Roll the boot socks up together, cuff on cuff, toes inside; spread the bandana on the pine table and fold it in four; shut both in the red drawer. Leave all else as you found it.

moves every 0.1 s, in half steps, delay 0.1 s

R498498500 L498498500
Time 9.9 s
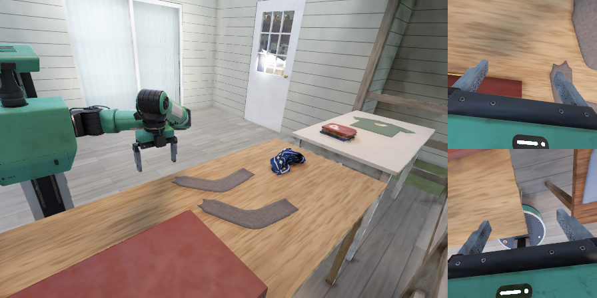C526 R362587329500600500422500437110e278573319 L448599410500600500578500563110e452584494

R498496500 L498496500
R496488501e502492500 L498488500e501490496
R496478501e502480500 L496476501e499478496
R496466501e502470500 L496466501e499468496
R498458502e504462501 L496458503e499462496
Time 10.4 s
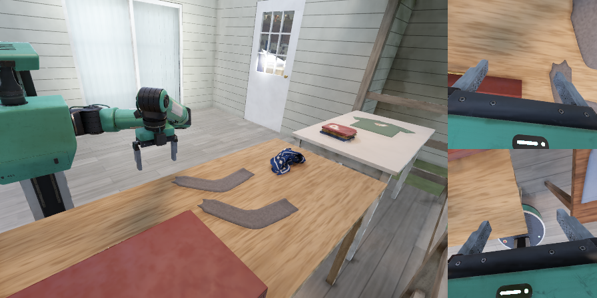C526 R362585329500600500422500437110e278570319 L448596410500600500578500563110e452582493

R498448502e504454501 L498448500e501456494
R498446500e504452501 L498444500e500452492
R496446501e504452501 L498446500e501452494
R496450501e502454502 L496448501e499452496
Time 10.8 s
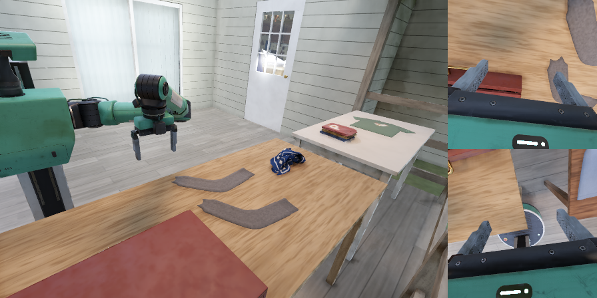C526 R362574329500600500422500437110e279559320 L448585410500600500578500563110e452570493

R498454500e502458502 L496454501e499458496
R498460500e504464501 L496458501e501462494
R498462500e504466499 L498462500e501464496
R496458501e502460500 L498458500e501460496
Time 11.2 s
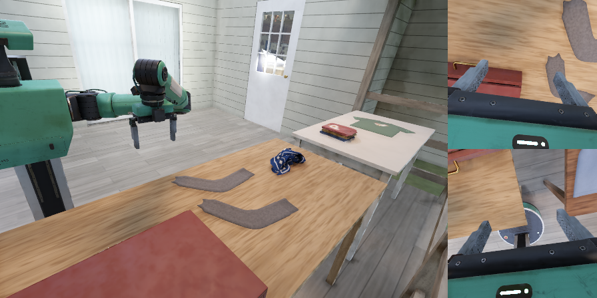C526 R362566329500600500422500437110e279552320 L448577410500600500578500563110e451564493

R496452501e502456500 L498452500e501456496
R496452501e502456502 L496450501e499454496
R498460500e504462501 L496458501e499460496
R498464500e504466499 L496462501e501466496
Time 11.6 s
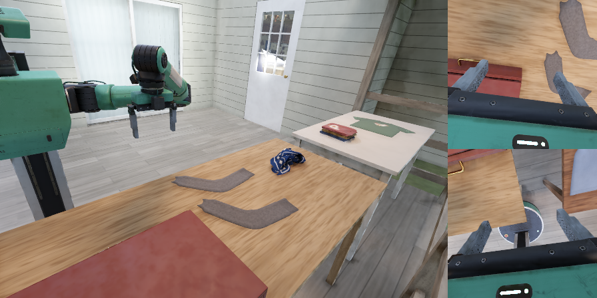C526 R362557329500600500422500437110e279543320 L448568410500600500578500563110e452555493

R498460502e504462499 L498460500e501462496
R496452503e502454500 L498452500e501454496
R496450501e502454502 L496448503e499452496
R496454501e502460502 L496454501e499458496
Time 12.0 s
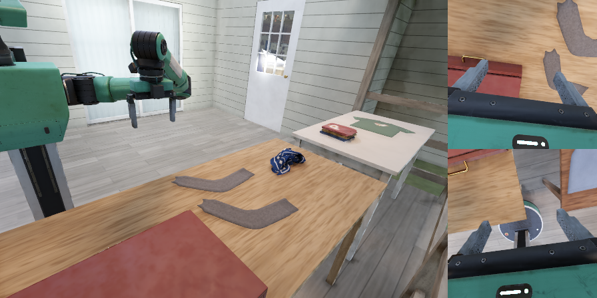C526 R362547329500600500422500437110e279532320 L448558410500600500578500563110e452544493

R496462501e504466499 L496462501e501466496
R498458500e504462499 L498460500e501462494
R498454500e502456500 L498454500e501456496
R496454501e502456500 L496452501e499454496
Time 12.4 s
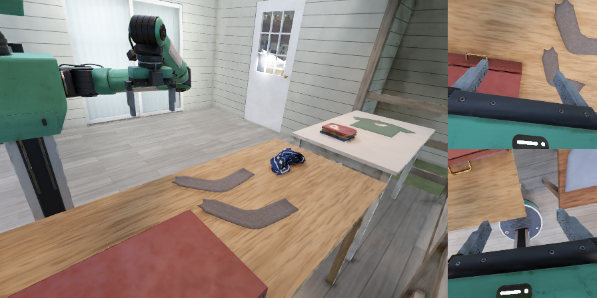C526 R363538329500600500422500437110e279523320 L448550410500600500578500563110e452535493

R494460501e500460500 L496458501e500458498
R496470501e502468498 L496468501e500466498
R498482500e502480500 L498482500e502480498
L498492500
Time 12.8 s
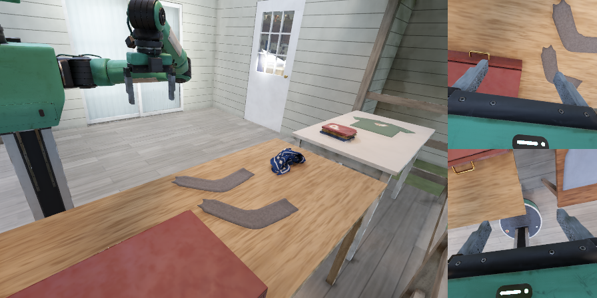C526 R362531329500600500422500437110e278516319 L448542410500600500578500563110e452528494

hold
hold
hold
hold
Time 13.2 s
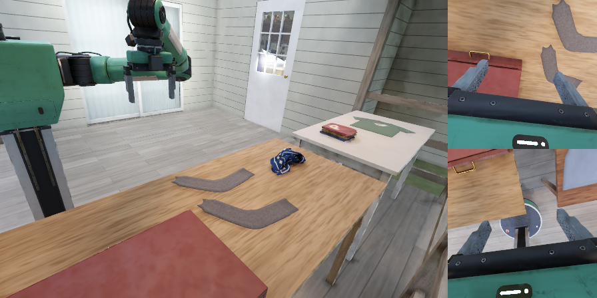C526 R362531329500600500422500437110e278516319 L448542410500600500578500563110e452528494

L496496501 B500502500
B501506500
B502512500
B503519501
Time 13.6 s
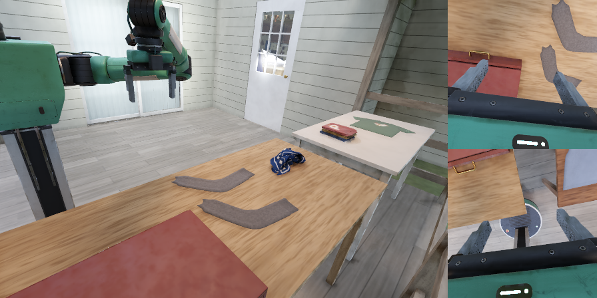C526 R363531330500600500422500437110e279516320 L449542410500600500578500563110e452528494

B503525501
B504532501
B505538501
B506543501
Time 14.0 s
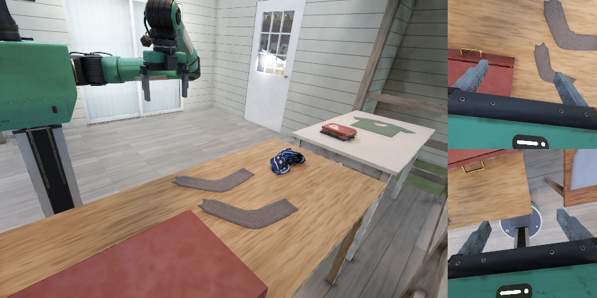C526 R373531336500600500423500437110e288516325 L459542417500600500578500563110e461528500

B507547501
B508552501
B508557501
B509562502
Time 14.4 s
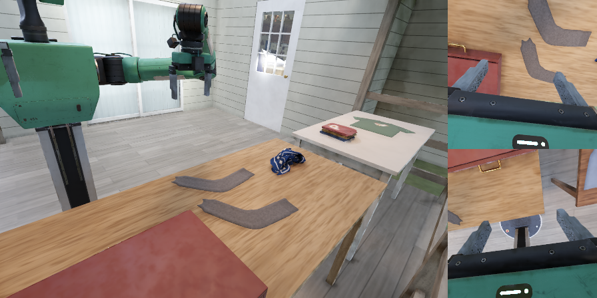C526 R392531346500600500423500436110e305516335 L477542428500600500578500563110e478528510

B509566502
B509568502
B509570502
B510573502
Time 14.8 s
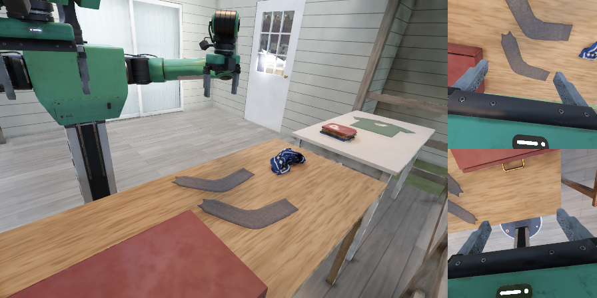C526 R420531364500600500423500436110e336516353 L505542446500600500577500564110e507528529

B511576502
B511576502
B511576502
B511577502
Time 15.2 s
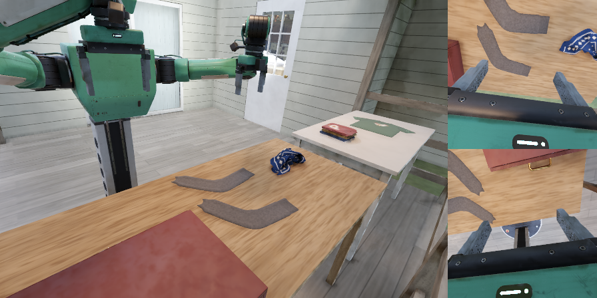C526 R444531379500600500424500435110e357516365 L529542461500600500577500564110e527528542

B511576502
B510574502
B510573502
B510569502
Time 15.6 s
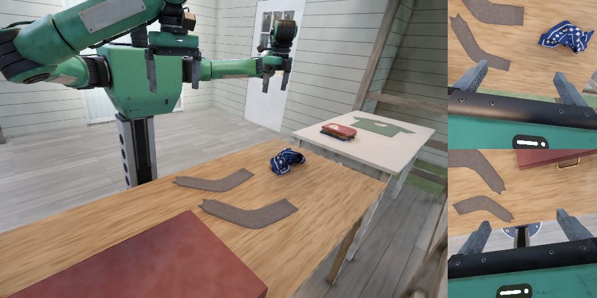C526 R472531396500600500424500435110e385516382 L556542479500600500577500564110e554528560

B509567502
B509564501
B508561501
B508556502
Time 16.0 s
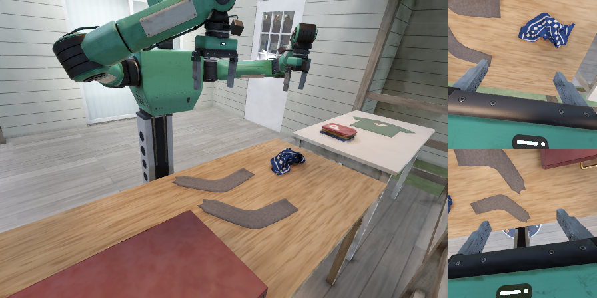C526 R496531411500600500424500435110e409516397 L579542494500600500576500565110e578528576

B507551502
B507547501
B506541501
B505535501
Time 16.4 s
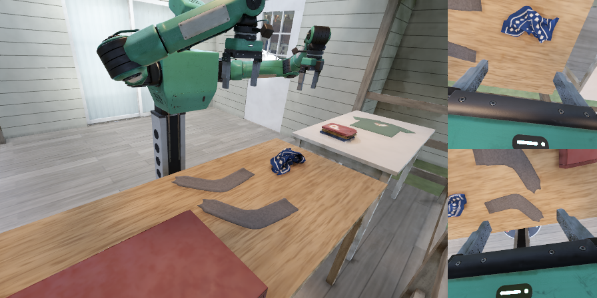C526 R514531423500600500424500434110e428516409 L598542506500600500576500565110e596528588

B504529501
B503523500
B502517500
B501510500
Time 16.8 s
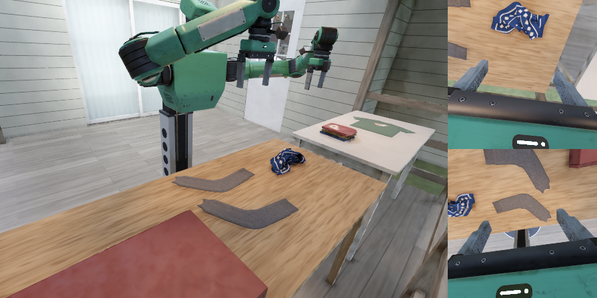C526 R524531429500600500425500434110e439516416 L607542513500600500576500565110e607528596

hold
R494498499
hold
hold
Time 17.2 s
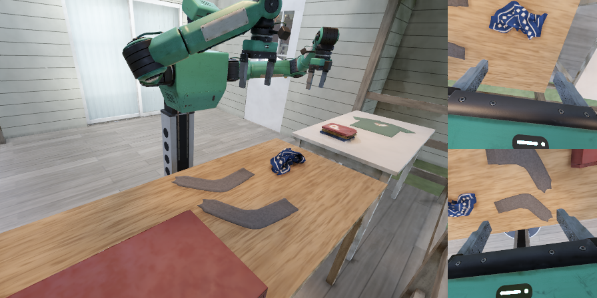C526 R525531430500600500425500434110e442516417 L608542513500600500576500565110e609528597

hold
hold
hold
hold
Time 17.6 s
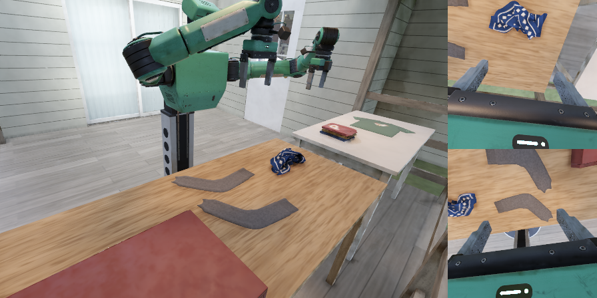C526 R526531430500600500425500434110e442516417 L609542514500600500576500565110e609528597

R494500501500502500500 L494498499
R487508505500512500500e487494498 L482506493500502500500e500492492
R476520511500522500500e469484496 L464516485500504500500e499482494
R455540521500536500500e439476492 L437528470500504500500e497470486
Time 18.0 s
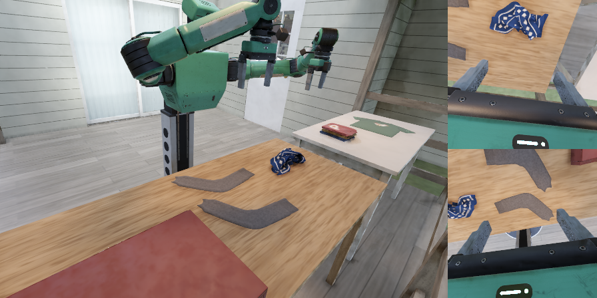C526 R524533431500600500420500440110e438514417 L606544512500600500577500564110e609526597

R433562530500548500500e415468493 L412540461500506500500e495464476
R416578538500550498500e401472494 L399550453500506500500e498478458
R409588543502548500500e405498493 L392554449500506500500e500496441
R407592545502544500500e414524489 L391556447
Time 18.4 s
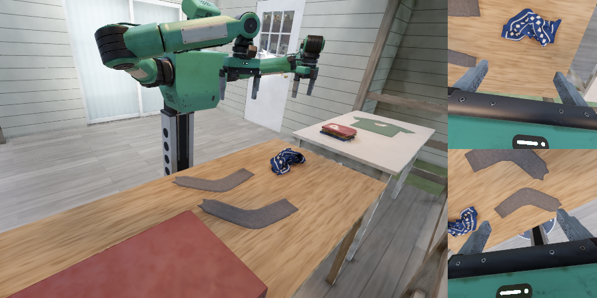C526 R508548438500600499404500470110e419510415 L587554503500600500579500561110e608521590

R409596545502540500500e420538490 L394556448498504500500
R409592545502540500500 L396556450498504500500
R410590547500544502500 L392556451500504500500
R415584544500548502500 L392554451500504500500
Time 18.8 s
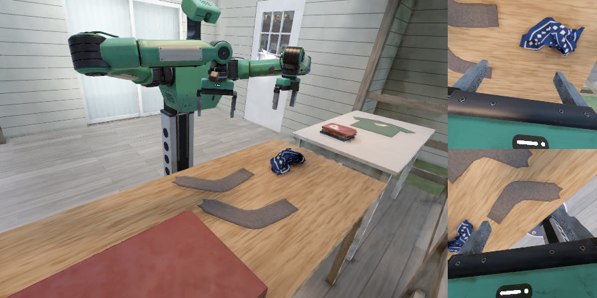C526 R492566446501600500400501496110e407515414 L568565493501600500580500559110e608523578

R428572537500550500500 L396554450500506500500
R448552527502542500500 L400554451498506502500
R467532519500532500500 L407550456498506502500e468520411
R486512511500518500500 L430536469498506500500e472510434
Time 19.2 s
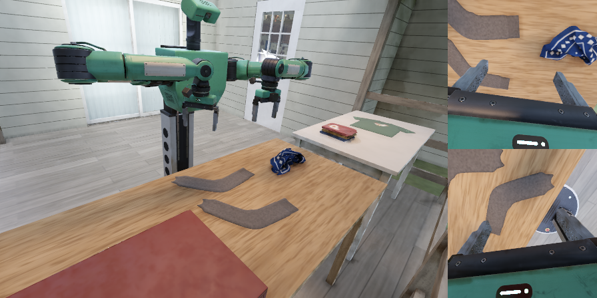C526 R478580453500600500405500531110e394523415 L544578481500600500583500556110e601528554

L455522481
L478510492
L494502499
hold
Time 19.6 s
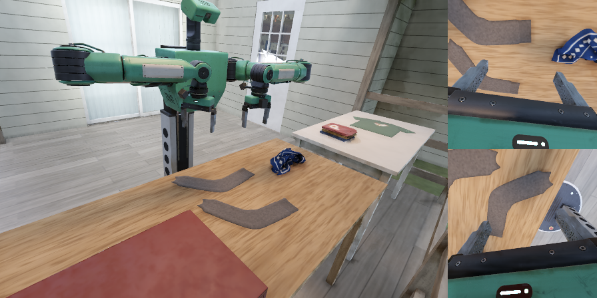C526 R478581453500600500406500533110e393524415 L538581478501600500584500555110e599529548

hold
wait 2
L499498504
R499498504 L499496506
hold
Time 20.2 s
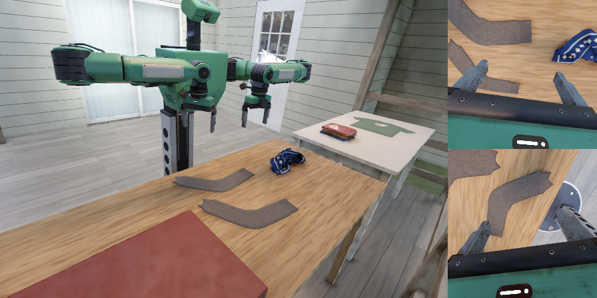C526 R478581453500600500406500533110e393524415 L538581478500600500584500554110e599529548

hold
hold
R505512493500500500482 L510510490500502500482
R508528480500500498460 L521524473500504502460
R515554462500502498460 L535544452499504504460
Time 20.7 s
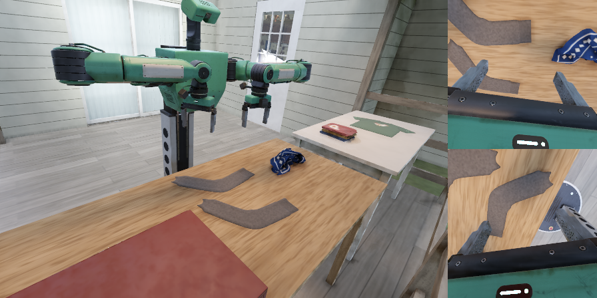C526 R478581453501600500406501533104e393524415 L538581478500600500584500554110e599529548

R518574447497502496479 L548558435496502503460
R520590439497502496500 L558570423496502503500
R522594436497502496500 L563574418498504502500
R522596436499502496500 L563578418498504500500
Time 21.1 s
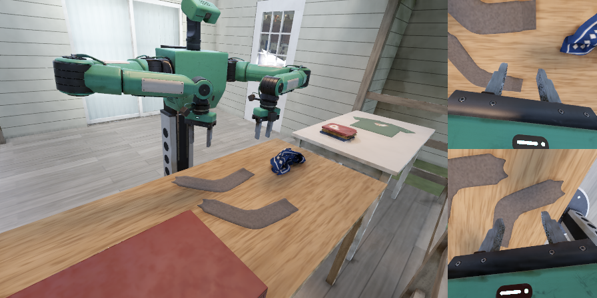C526 R482596443502600499406502534062e393532414 L548592465498600499585503552049e597536544

R522598438499502496500 L561580418496502501500
R521600443497502495500 L559582421496502501500
R520602447e520536496 L561582420496502501500
R517598454497500496500e526534497 L558584423496502501500
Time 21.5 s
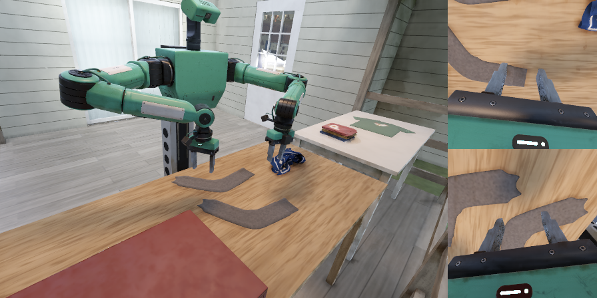C526 R487617429504600499407505536062e395541413 L560609447496600499586504550049e592546536

R514594460497502496500e528540498 L556588425496504501500
R511576475497502496500e522536500 L550592435
R505548487e512522500 L542586445496502501500
R503522495 L527568464496502501500
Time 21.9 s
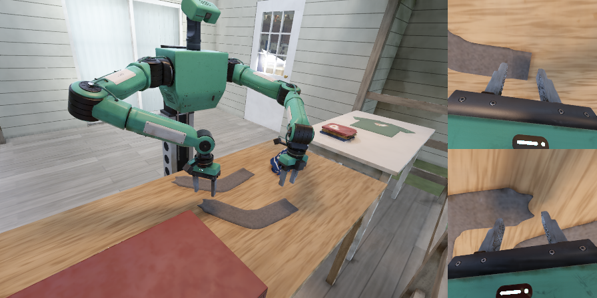C526 R490636421506600498407506537062e399548413 L572628431494600498587506548049e580556524

L516546480
R501496504500500498500 L509522492
hold
hold
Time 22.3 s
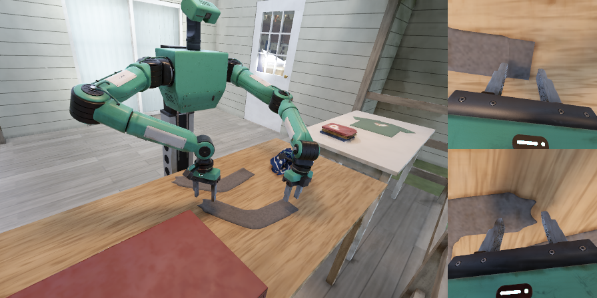C526 R490639420507600497407507537062e400550413 L576639425493600497588507548049e572563518

R500498502
R500504502 L500502502
R496528503 L501526504
R495548505 L503548505498502500500
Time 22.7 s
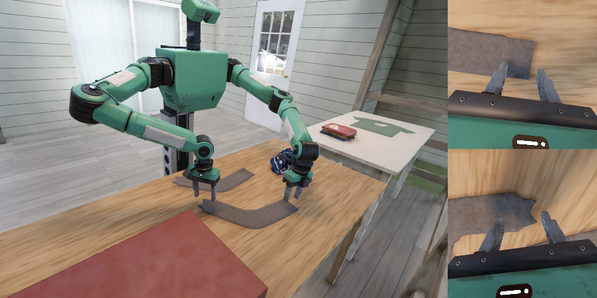C526 R490640420508600497407508537062e400551413 L576640425493600497588507548049e571564518

R495540505 L504542507
R499518504 L501518504
R498506502 L499506504
R498504502 L499504504
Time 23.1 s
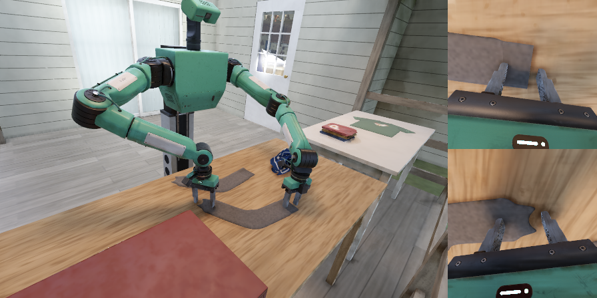C526 R489647420507600498407508537062e400553413 L577647426493600496588508547049e569567517

R500504502
R502506502
hold
R500504502500500500486 L499504504500498500490
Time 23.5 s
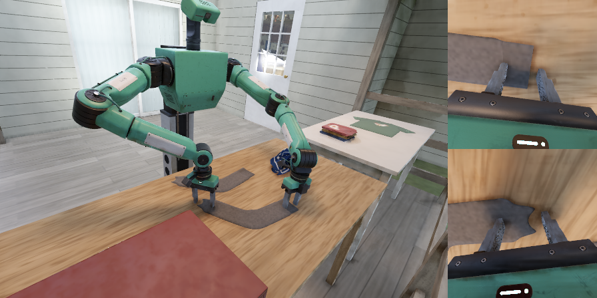C526 R489647421507600498407507537062e401554413 L577647426494600496588507547049e568567517

R502504502 L496504503
R504504501498500498472 L492502502498500502489
R512502498 L489502498
R515502495499500496490 L489502498500500502490
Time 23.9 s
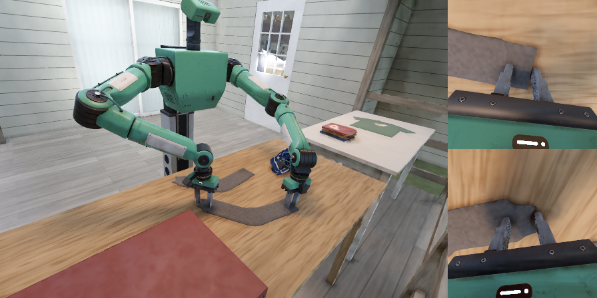C526 R489648421506600497407507537035e401554413 L577647426495600496588507547030e568567517

R519502494500500498490 L485504495
R519502494500500498490 L485502497500500500490
R520502496500500498490 L487502497498500500490
R518502496500500498492 L489504498498500500495
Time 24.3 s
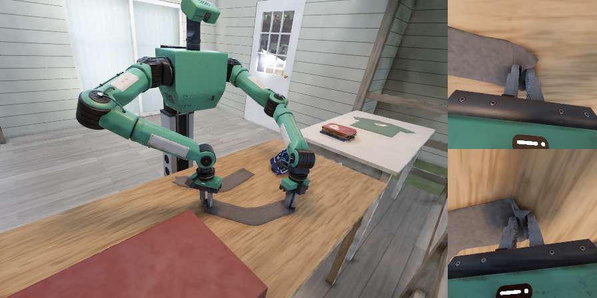C526 R492648419507600497407507536017e404554413 L574647424494600496588507547011e566567516

R519504494500500500492 L485504495500500502495
R519504494 L481504496
R512504498500500500495 L485504497500500500500
R504504499
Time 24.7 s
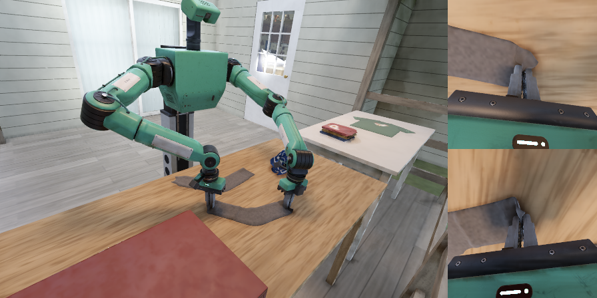C526 R496648418507600497407508537005e407555413 L572647423493600496588508547004e564567514

hold
hold
R498490502 L499490504
R497474505 L497474507
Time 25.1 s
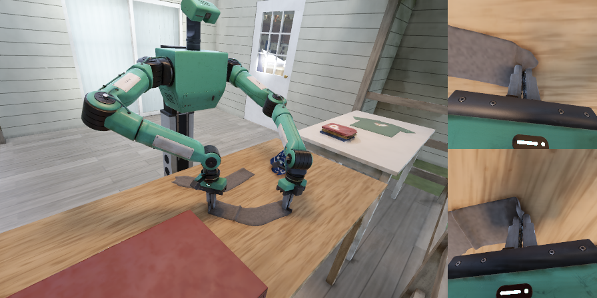C526 R497648418508600497407508537004e407555413 L571647423494600496588507547004e564567514

R492450512 L491450516
R484430524 L482432532
R473424538 L470426553
R463430548500498500500 L457432570500498502500
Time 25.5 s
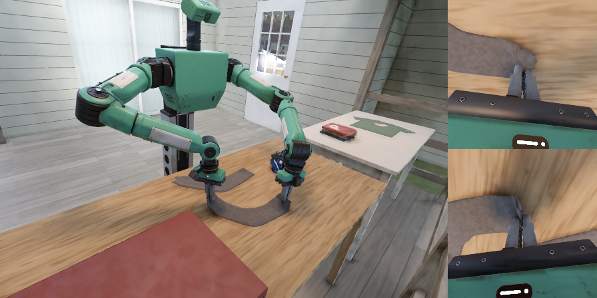C526 R494637420508600497407508537004e404551413 L569637426494600496588507547004e573562519

R454446556500494502500 L447444582500494502500
R449462561500490502500e464478505 L445460589500490502500
R446478566500484502500 L442478595502484502500
R445490568500480500500 L438492598502480502500
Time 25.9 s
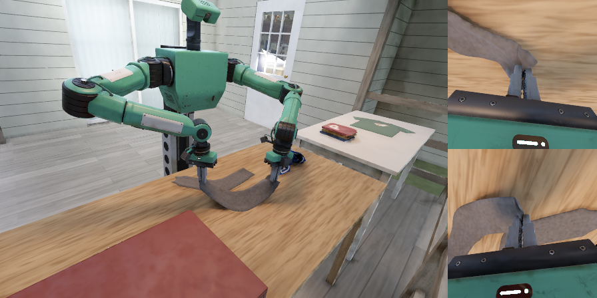C526 R483627433508600497405508530004e392545414 L556627445494600495584507553004e590555535

R445500568500478500500 L438500598500478502500
R445504568500478500500 L438504598500478502500
R448512564500484502500 L441512594502484502500
R453522559500490502500 L446522584502490502500
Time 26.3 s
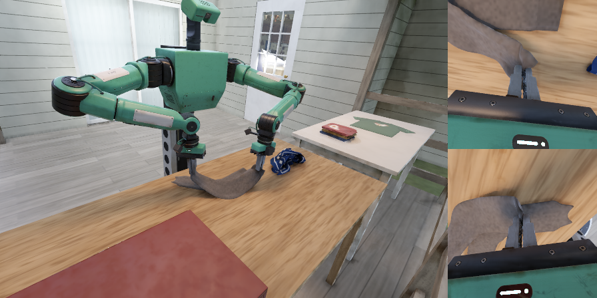C526 R473627445508600498402509517004e386546416 L545627463495600494577508564004e595556543

R458530553502494502500 L452532577502494502500
R462532546e485514505 L459532568
R472526534e495510503 L468526551
R480518524 L478518533500500500500
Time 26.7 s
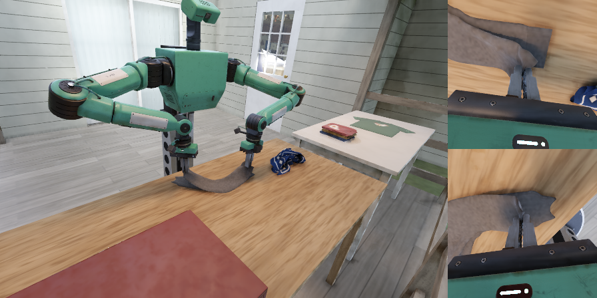C526 R465634456508600499401508514004e381549418 L536633477495600495574507567004e597560549

L489510517
R497502507
L501498504
L501498504
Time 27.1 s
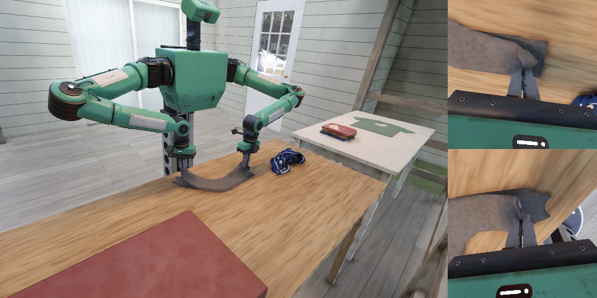C526 R463635458507600500401507514004e380550418 L534635480495600495574507567004e597562550

hold
hold
R497502507 L499502506
R494506511 L500508510
R491516518 L501516516
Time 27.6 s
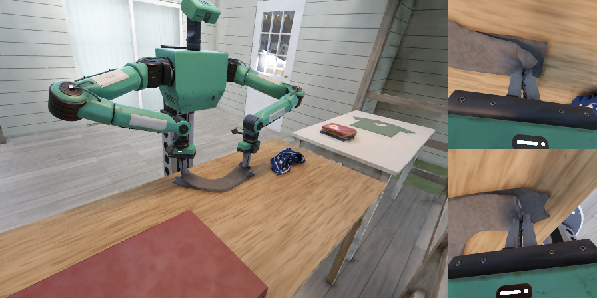C526 R462636458508600499401508514004e380551418 L534636481495600495574507567004e598562551

R488524521 L502524520
R491530514 L503530514
R496532503 L505532503
R501526496 L505526495
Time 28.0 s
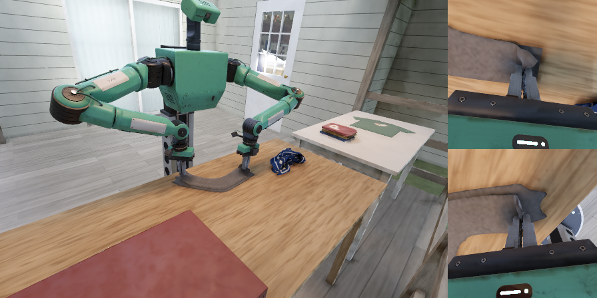C526 R461642461507600500401507514004e381554418 L535642483495600495574507567004e598565553

R503518493498500500531 L505518493500500500531
R501508496 L502508498
hold
hold
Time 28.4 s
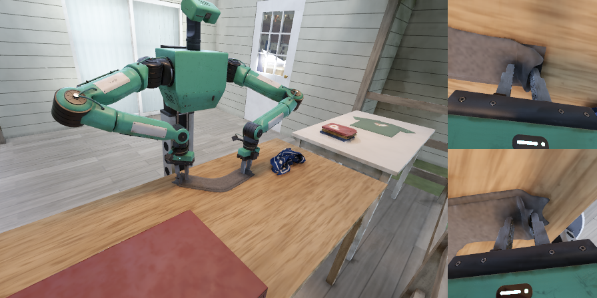C526 R461645459507600499401507514035e382555418 L535645482495600495574507567035e597566552

R498498502500500498507 L500496502500500500506
R496492503 L503486504
R493484504500500500518 L506470507498500500508
R487472505 L510444510
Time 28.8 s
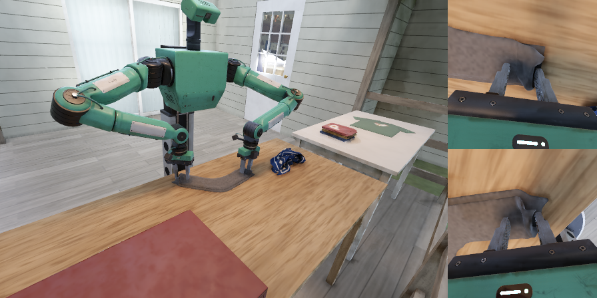C526 R461644460508600499401508514052e381555419 L535643482495600495574507567049e597566552

R481464506500500500511 L515420513500500500500
R481468506 L515402515
R483480506 L513400516
R491490504 L513400514
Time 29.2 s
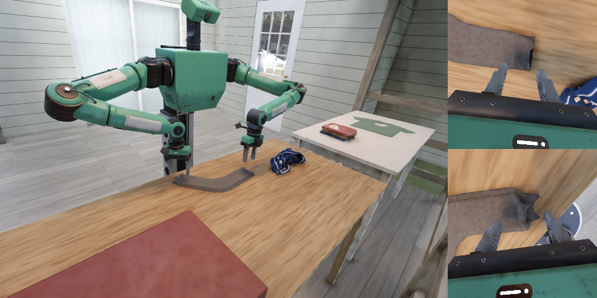C526 R457638460508600499401508514070e376552420 L538626485495600494574508566049e601558556

L513406512
R500498502 L510426510
L507450507e505466505
L503476505e502480502
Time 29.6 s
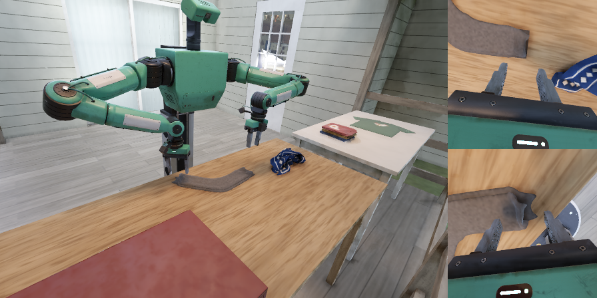C526 R456637460508600499401508514070e374551421 L541608487495600495574508566049e604546560

hold
L498498502
hold
hold
R502506500
